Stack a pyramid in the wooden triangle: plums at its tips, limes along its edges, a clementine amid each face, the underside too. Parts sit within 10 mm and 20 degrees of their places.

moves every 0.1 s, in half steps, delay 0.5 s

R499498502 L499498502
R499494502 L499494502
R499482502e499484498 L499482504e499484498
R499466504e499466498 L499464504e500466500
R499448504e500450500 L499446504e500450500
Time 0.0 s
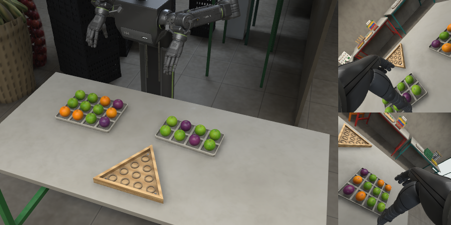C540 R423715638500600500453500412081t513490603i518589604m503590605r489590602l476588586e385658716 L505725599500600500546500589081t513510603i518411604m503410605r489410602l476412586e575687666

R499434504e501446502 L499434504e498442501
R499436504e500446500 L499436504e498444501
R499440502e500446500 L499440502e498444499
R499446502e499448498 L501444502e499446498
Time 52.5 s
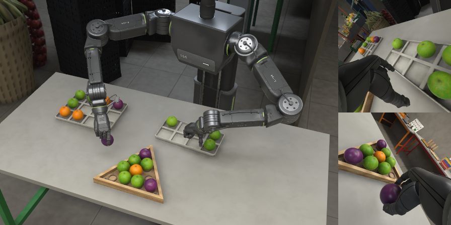C540 R440772524501600501515501401030t512511604i513569605m505538552r492535547l482535543e428696613 L535780540500600500567500426047t513501605i513420606m505463562r491467556l482467550e621720524

R505560474
R500546492
R499528502 L499498504500502500500
R499512504
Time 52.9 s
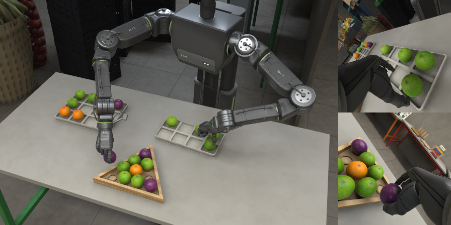C540 R445777502501600501494501400030t512511604i513569605m505538552r492535547l482535543e442701593 L548781543499600500564500423047t513501605i513420606m505463562r491467556l482467550e631714529

hold
hold
hold
hold
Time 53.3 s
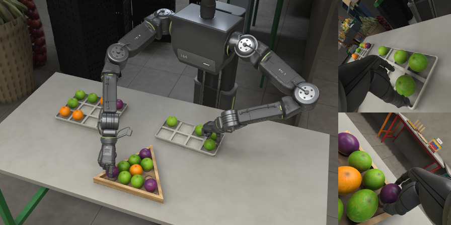C540 R446786498501600500491501400030t512511604i513569605m505538552r492535547l482535543e449709589 L549781543500600500564500423047t513501605i513420606m505463562r491467556l482467550e632714529

hold
L497500503
R498498507
L497500503
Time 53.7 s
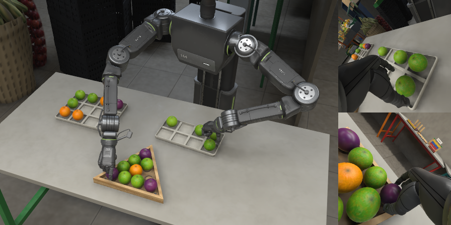C540 R446787498500600500491500400030t512511604i513569605m505538552r492535547l482535543e449710589 L549781543500600500564500423047t513501605i513420606m505463562r491467556l482467550e632714529

hold
L499498504
R501496504
hold
Rt502510499i501489499r499501499 L499500502
R502500506t500504500i500496500r500501500 L499524502t500494500i500505500
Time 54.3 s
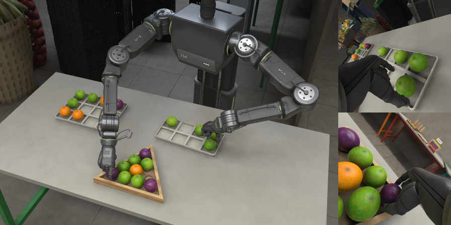C540 R445787499500600500491500400030t512511604i513569605m505538552r492535547l482535543e448710589 L548781543500600500564500423047t513501605i513420606m505463562r491467556l482467550e631714529

R502504506t499500500i500501500r500499500 L499552502t500489500i500510500
Rt499499500i500501500r500499500 L501560504t500489500i500510500
Rt500499500i500501500 L501544502t500490500i500509500
Rt500498500i500502500 L501522502t500499500i500501500
Rt500495500i500504500r500500501 Lt500495500i500505500m500500498r500499498l501499498
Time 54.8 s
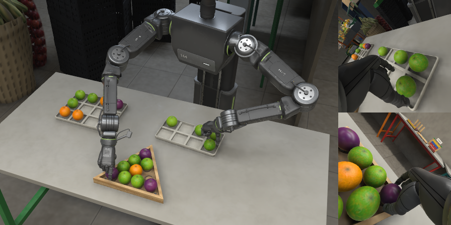C540 R445787499500600500491500400031t513510605i513569606m505538552r492536547l482535543e448710589 L548783543499600500564500423042t513498605i513423606m505463562r491467556l482467550e631714529

R499490504t500489500i500509500m500499504r500499503l500499501 Lt501490499i501510499m500500497r500500497
R499478504t500491500m500498506l500498505 Ll501500498
R499458513498498501500m500498506r500499505l500499503 Lt501487499i501512499m500500497r500500498l500500498
R497440526498492501500m500500505r500500504 Lr500500498
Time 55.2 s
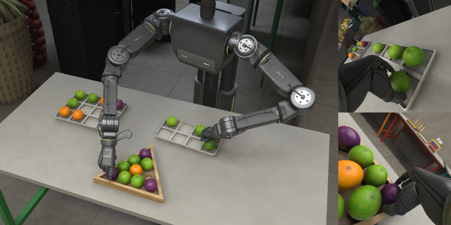C540 R445787499500600500491500400034t512508605i513571606m505538552r492535547l482535543e448710589 L548790543499600500564500423032t513491605i513430606m505463562r491467556l482467550e629718529

R492438554500480500500m500500504r500500503l501499502 L501498504t500487499i501512499m500500497r500500498l500500498
R486448583500468500500r500500502l501499503e429452572 L499492504r500500498l501499498
R482464605502458499500r500500502 L496472501499498498500
R480476616500454500500 L491450498499496498500m500500498r500500498l500499498
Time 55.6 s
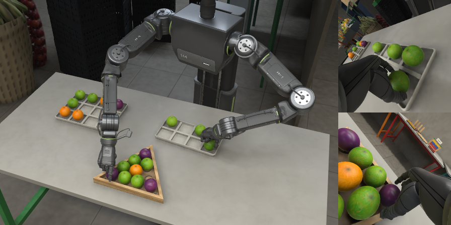C540 R445784499500600500491500400047t512498605i512580606m505536558r492534551l482533546e447708590 L548790543499600500564500423031t513490605i513431605m505463558r491466553l482467547e629718529

R481484617501452498500l500500501 L473438485500488500500
R481488617499452498500 L450440468500478500500
R481492617501452498500 L429452455500468500500m500499498r500499498l500499499e462506475
R481496617502452499500 L419462448500464500500e453510472
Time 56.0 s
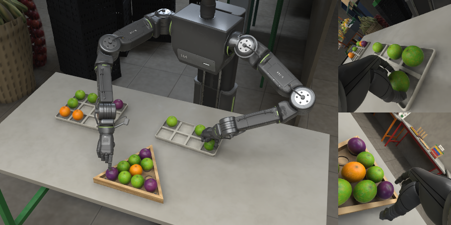C540 R443775513499600500509500400048t512498605i512580606m505536562r492534555l482532549e436699601 L548788543500600500564500423030t513490605i513431606m505463555r492466550l482466545e629718529

R479498618502452499500 L416470445500462500500
R481500617502452499500 L416476447501462502500
R481500617499452498500 L418482446498462501500t501488498r500499499
R481500617499452498500 L418484446498462501500
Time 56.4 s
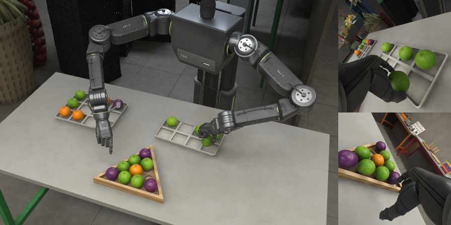C540 R440773532500600499536500407048t512498605i512580606m505536562r492534555l482532550e426700619 L540779537500600500573500432030t513490605i513431606m505462553r492466548l482465543e627717527

R481502617501452498500 L418488444498462501500
R481504617502452499500e498498573 L416488445499462502500
R480506616502452499500 L418492446499460502500
R480506616502454499500 L418494446498460501500
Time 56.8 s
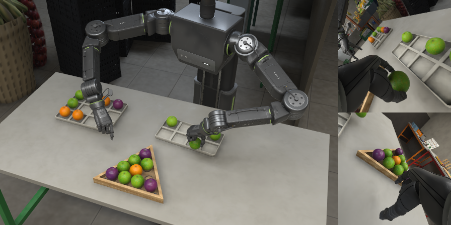C540 R436773549499600500557500418048t512498605i512580606m505536562r492534555l482532550e422703636 L527775529500600501585500447030t513490605i513431606m505462552r492465547l482465543e618719523

R480508616502454499500 L418496446498462501500e427510485
R481508617502452499500 L418498444498462501500
R481510617501452498500 L418504444498462501500
R483510617501452498500 L418508446498462501500
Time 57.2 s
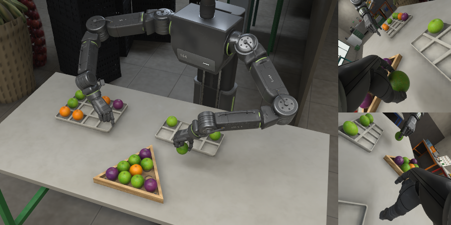C540 R433774568499600499577500436048t512498605i512580606m505536562r492534555l482532550e421703650 L513773519500600501595500468030t513490604i513431606m505462552r492465547l482464543e608723519

R482512615502452499500 L418516446498462501500
R482512615502452499500 L420524445498462501500
R480516616502452499500 L436542456498468501500
R482518613502454499500 L453558467498476501500
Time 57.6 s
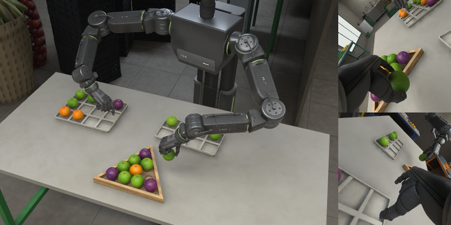C540 R430775587500600500591500459048t512498605i512580606m505536562r492534555l482532550e422703660 L499773510501600501599499490030t513490604i513431606m505462552r492465547l482464543e595725517

R484518600500460500500 L477560484
R490518582502468499500 L492550494
R494512552502478499500 L502530499t502488499i500512499r500499500
hold
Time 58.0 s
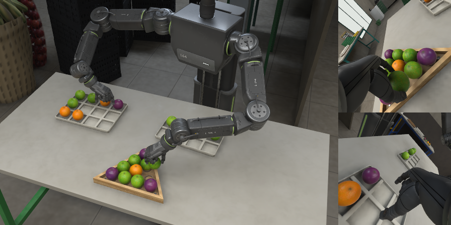C540 R426777606500600500599500486048t512498605i512580606m505536562r492534555l482532550e424702669 L485777501501600501599499511030t513490604i513431606m505462552r492465547l482464543e581727517

hold
L502502499
R502498501
hold
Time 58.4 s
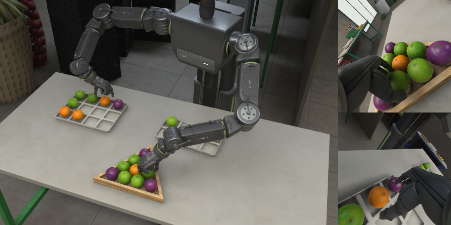C540 R424781621500600500600500506048t512498605i512580606m505536562r492534555l482532550e426701675 L482786499501600500599499516030t513490604i513431606m505462552r492464547l482464543e576731520

hold
hold
R504498499 L504498501t499488499
R506498498 L506496500
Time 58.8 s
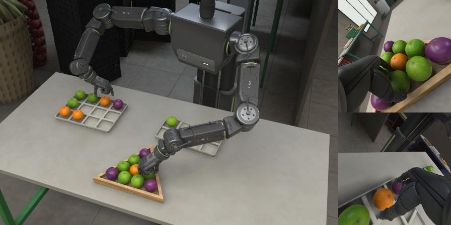C540 R423781622501600500600499508048t512498605i512580606m505536562r492534555l482532550e426701675 L482787498501600500599499516030t514489604i512431605m505462552r492464547l482464543e576731520

hold
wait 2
R502530499 L504502499t500490499
R502558499t500506500i500494500 L504506499t500495500i501505500
R502562499t500511500i500489500 L504506501t500501500i500499500
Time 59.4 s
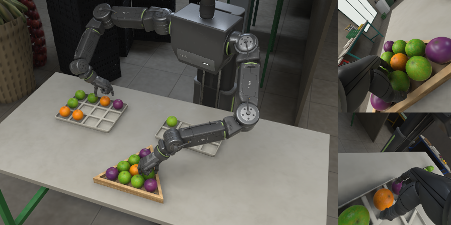C540 R424781621500600500600499508048t512498605i512580606m505536562r492534555l482532550e426701675 L482787498501600500599499516030t513489605i512431605m505462552r492464547l482464543e577731520

R502540501t500511500i500490500 Li500499500
R502516501t500510500i500490500 Lt500501500i500498500
Rt500501500i500498500 L504496501t500502500i500498500
Rt501505500i501494500m500500499r500500498l500501499 L502488501t500504500i500497500
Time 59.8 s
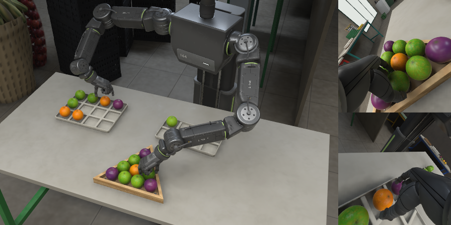C540 R424783621500600500600500508048t512498605i512580606m505536562r492534555l482532550e426703673 L482787498501600500599499516030t513490605i512431605m505462552r492464547l482464543e577732520

Rt501511499i501490499m500500497l501500498 L502474501t500509500i500491500m500501504r500501504l500502502
Rr500500497l501500498 L508452506501504502500t500509500m500502506r500501503l500501502
Rt501513499i501488499m500500497l501500498 L518436514500508500500t500506500m500501506r500502506l500501503e526470482
R502496501i501487499m500500497r500500498l500500498 L537440529500518500500m500500505r500500503
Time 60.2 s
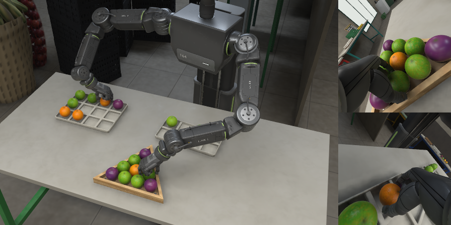C540 R424790621500600500600499508033t512507605i512570606m505536561r492534555l482532550e425704671 L483787498501600500599499516034t513492605i512428606m505462552r492464547l482464543e577732520

R504488501r500500498l500500498 L554456543500528500500i500501500m500500504r500500503
R505468496m500500497r500500498l500500498 L565474553500534500500m500500503r500500502l501502503
R509446487498504501500 L570486557500538500500l501501503
R523436456498514501500r500500498l500501498e499482502 L572492557502538499500r500500501
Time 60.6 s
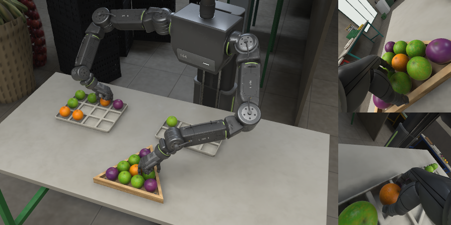C540 R424790621500600500600499508031t513509605i513569605m505536558r492534553l483533548e425704671 L483783499500600500599500515046t513501605i512420606m505464557r492465550l482466545e579729518

R539438423500526500500t501513499m500501499e493488483 L572496557502538499500r500500501l500500501
R549448395500534500500e485490463 L570500557502538499500l500500501
R555456385500538500500t500513499m500501499r500501499l500501499e485498452 L570504557502538499500
R556464382500538500500 L570504557502538499500
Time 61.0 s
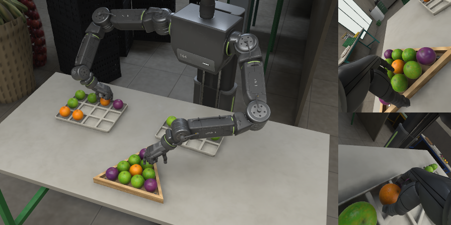C540 R424787621500600500600500508031t513509605i513568606m505536555r492533550l482533545e426703673 L491775505500600499600500500047t513502605i512420606m505464562r492466554l482467548e589726517

R558466380500540500500 L570504557502538499500
R560470379499540498500 L571506559502538499500
R559472378498540499500r499501499 L571506559502538499500
R559474378498540499500 L570506557502536499500
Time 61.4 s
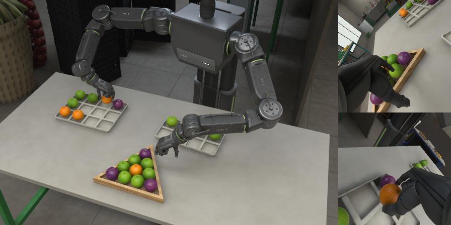C540 R431777606500600500600500491031t513509605i513568606m505537553r492534548l482534543e424701669 L504775516500600499597500476047t513502605i512420606m505464562r492466555l482467550e600725518

R559476378498540501500e493500415 L570508557502536499500
R559478378498540501500e496496412 L570508557500538500500
R559480378498540501500e500494404 L570508557500538500500
R557482378498540501500 L570508557500538500500
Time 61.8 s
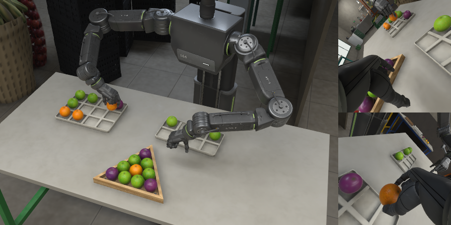C540 R440772585500600501595500468031t512509605i513568606m505538553r492535548l482535543e422702658 L516776526500600499590500456047t513502605i512420606m505464562r492466555l482467550e609723520

R557484378498540501500 L568510558502538499500
R557486378498540501500 L568510558502538499500
R559488378498540501500e525486389 L568510558502536499500
R559490378496540501500e531482389 L568508558501536498500
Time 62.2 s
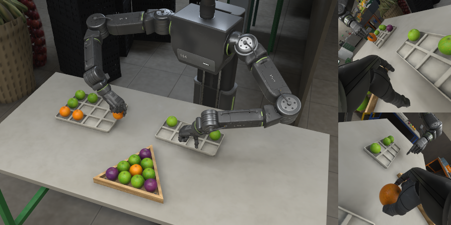C540 R449769567500600501587500450031t512509605i513568606m505538553r491535547l482535543e421702644 L526777534500600499580500440047t513502605i512420606m505464562r492466555l482467550e617721522

R559492378496540501500e540480389 L568508558499536498500
R559494376496540501500e550484388 L568508558500538500500
R559498376498540501500t502513499r500501499e561490385 L568508556500536500500
R557506378498540501500e571494389 L560506550502532499500
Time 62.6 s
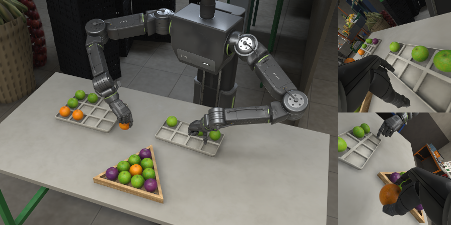C540 R459766544500600501571501429031t512509605i513568606m505538553r491535547l482535543e423701627 L538779544499600500563500422047t513502605i512420606m505464562r492466555l482467550e623719525

R554516383498540501500e580502392 L547506543501526498500
R543534407496532501500 L529502529502518499500
R530548436496522501500
R516552468 L504500507500502500500
